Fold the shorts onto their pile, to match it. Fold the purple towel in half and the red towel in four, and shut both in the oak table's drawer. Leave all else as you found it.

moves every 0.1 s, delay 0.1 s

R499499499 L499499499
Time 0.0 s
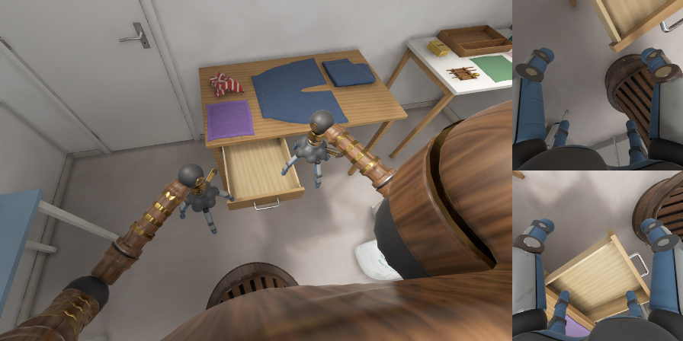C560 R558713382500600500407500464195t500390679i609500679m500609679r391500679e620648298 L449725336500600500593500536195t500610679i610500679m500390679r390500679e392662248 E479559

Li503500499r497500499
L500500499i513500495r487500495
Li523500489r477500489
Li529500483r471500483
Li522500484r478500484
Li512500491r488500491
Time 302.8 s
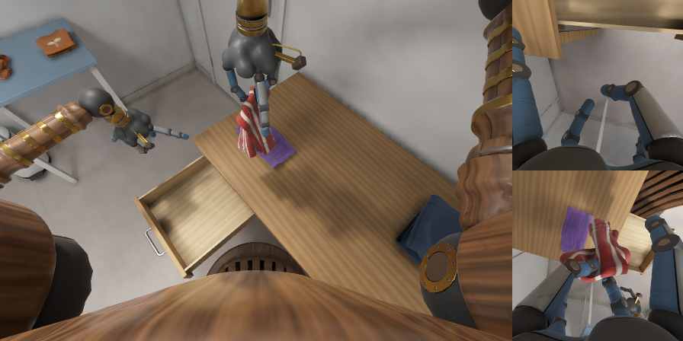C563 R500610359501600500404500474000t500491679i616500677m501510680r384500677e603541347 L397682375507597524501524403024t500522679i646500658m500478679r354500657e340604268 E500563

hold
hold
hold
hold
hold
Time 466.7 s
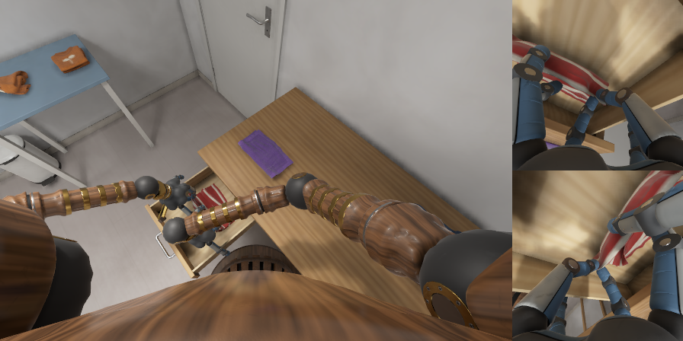C563 R457742300524595521581469550000t500491678i616500677m501510679r385500677e539653309 L426742337525595520415531457000t500509678i615500677m500490680r385500677e344610272 E500563

R514484511498501502500e521497510 L514484510498500503500
R514484511498501502500 L514484510498500503500
R514485511498500502500 L514485511498500502500
R514485511498500502500 L515485511498500502500
R514485511498500503500 L514484510497500503500
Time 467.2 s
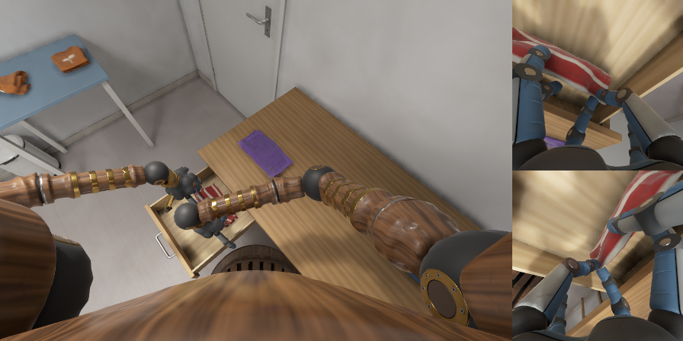C563 R464733306519597517583475551000t500491678i616500677m501510679r385500677e552651314 L433733343520597517414525456000t500509678i615500677m500490680r385500677e347608283 E500563

R514485510497500503500e521494509 L514484510497500503500
R514485510497500502500 L514485510498500503500
R512486510498500502500 L513486510498500503500
R511487508498500502500 L511487508498500503500
R509490506498500502500 L509489506498500502500
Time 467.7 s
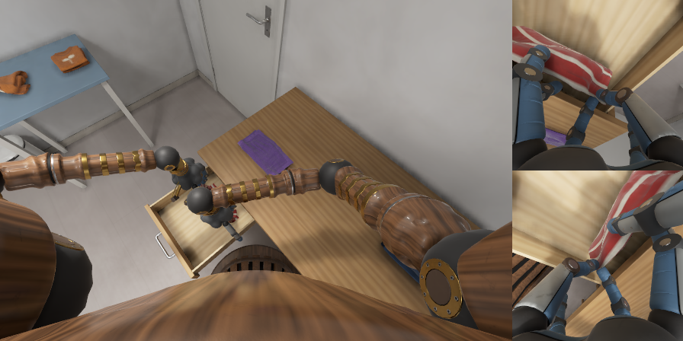C563 R471726312513598512584482552000t500490678i616500677m501510679r385500677e564649318 L439726348514598512413518455000t500509678i615500677m500490680r385500677e351606294 E500563

R507493504 L507492504499500501500
R504496502 L504496502
hold
hold
hold
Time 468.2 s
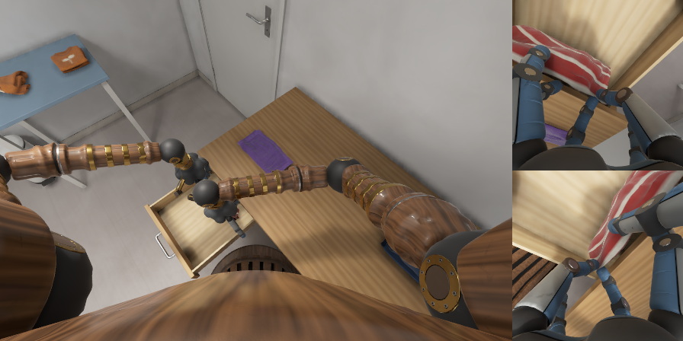C563 R473722314511599510584485552000t500490678i616500677m501510679r385500677e568648319 L442722351512599510412516454000t500509678i615500677m500490680r385500677e353604299 E500563

hold
hold
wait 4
R499501497 L499500497
R497503495 L496502496
R494505494501501499500 L494505494501500499500
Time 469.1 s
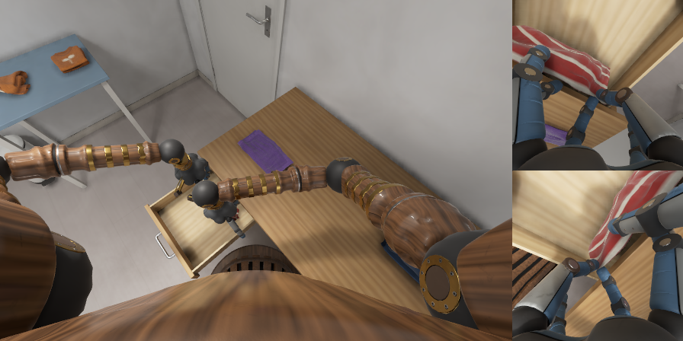C563 R473723313512599510584485552000t500490678i616500677m501510679r385500677e568648318 L441723350513599510412516454000t500509678i615500677m500490680r385500677e352604298 E500563

R492506493502501498500e484500500 L492506492502500499500
R491508491502500498500 L491507490502500498500
R490508490502500498500 L490509490502500498500
R490509490502500498500 L490510490502500498500
R491510489502500498500 L490509490502500498500
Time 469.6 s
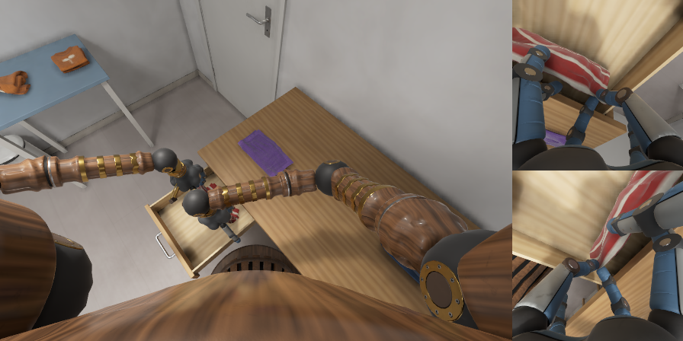C563 R468727310516598513584480551000t500490678i616500677m501510679r385500677e560649317 L437728346516598513413520455000t500509678i615500677m500490680r385500677e349606291 E500563

R491510490502500498500 L490510490502500498500
R491510491502500498500 L491510491502500498500
R491511491502500499500 L491511491502500499500
R491512491502500499500e483501496 L491511491502500499500
R491511491502500499500 L491511491502500498500
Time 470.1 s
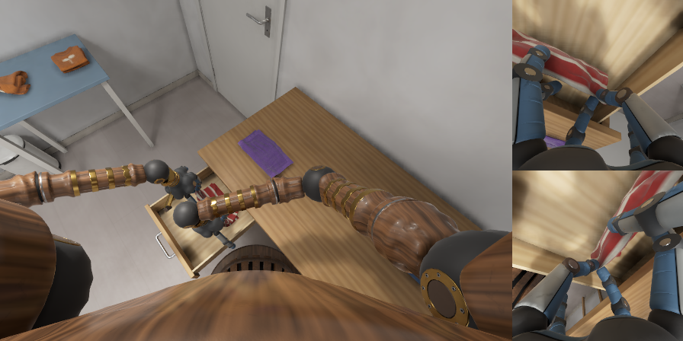C563 R463734305520597516583475550000t500491678i616500677m501510679r385500677e551652314 L431734341519597516414524456000t500509678i615500677m500490680r385500677e346608282 E500563

R492511491502499498500 L491511491502500498500
R492512491502499498500 L492511491502500498500
R491511491502500499500 L491511491502500498500
R491511491502500499500 L491511491502500498500
R492511491502500499500 L491511491501500498500
